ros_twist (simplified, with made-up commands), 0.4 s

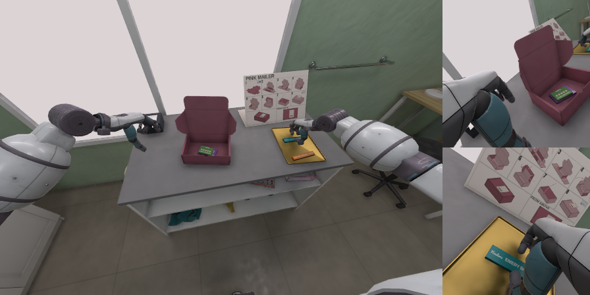R 753 -524 16, 0 2 -100, 100 1 0, 24, tips 24 27 133, 25 89 135, 9 54 93. L 700 234 177, 4 -27 -96, -86 49 -17, 59, tips 21 -4 154, 21 -112 155, 9 -54 93. Base. Head -8 49. Camera 205 -11 634, 65 -9 -75, -14 -99 0

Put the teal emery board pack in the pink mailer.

right_twist: {linear: {x: 0.001, y: 0.000, z: -0.031}, angular: {x: 0.00, y: 0.00, z: 0.00}}
right_gripper: {position: 0.024}
right_thumb: {thumb_x: 0.000, thumb_y: 0.000, thumb_z: 0.000}
right_index: {index_x: 0.000, index_y: 0.000, index_z: 0.000}
right_middle: {middle_x: 0.000, middle_y: 0.000, middle_z: 0.000}
left_twist: {linear: {x: 0.000, y: 0.000, z: 0.000}, angular: {x: 0.00, y: 0.00, z: 0.00}}
left_gripper: {position: 0.059}
left_thumb: {thumb_x: 0.000, thumb_y: 0.000, thumb_z: 0.000}
left_index: {index_x: 0.000, index_y: 0.000, index_z: 0.000}
left_middle: {middle_x: 0.000, middle_y: 0.000, middle_z: 0.000}
cmd_vel: {linear: {x: 0.000, y: 0.000}, angular: {z: 0.000}}
head: {pan: 0.00, tilt: 0.00}
